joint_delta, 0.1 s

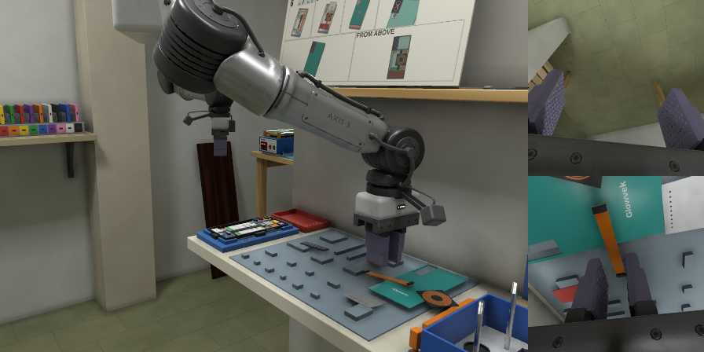R joints 10 56 -36 82 57 -67 -102, 394 -497 47, -1 -1 -100, -90 -43 1, 21. L joints -19 52 -45 138 17 -86 62, 140 235 114, 0 0 -100, 0 100 0, 94. Torso joints 527. Base. Camera 122 -1128 314, 11 97 -21, 99 -11 1

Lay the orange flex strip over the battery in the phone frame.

R510498494475500519445500 L499501500500500500500500 B500500500
